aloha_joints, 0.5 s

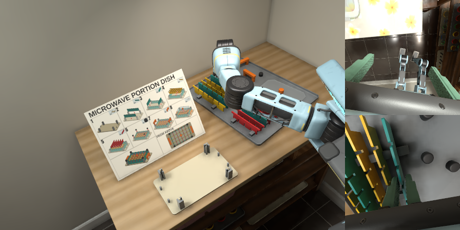R joints 127 41 89 66 -96 -89 -41, 245 -795 45, -1 0 -100, -91 -42 1, 14. L joints 156 46 -89 116 -56 102 -106, 387 193 247, 0 0 -100, 0 -100 0, 110. Torso joints 348. Base. Camera 615 199 905, -6 -71 -70, -97 21 -13
[2.730, 0.806, -1.558, 2.026, -0.976, 1.779, -1.855, 1.00, 2.218, 0.713, 1.552, 1.147, -1.670, -1.556, -0.723, 0.13, 0.348, 0.000, 0.000, 0.000]

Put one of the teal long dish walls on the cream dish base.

[2.730, 0.806, -1.558, 2.026, -0.976, 1.779, -1.855, 1.00, 2.215, 0.712, 1.555, 1.148, -1.668, -1.554, -0.723, 0.00, 0.348, 0.000, 0.000, 0.000]
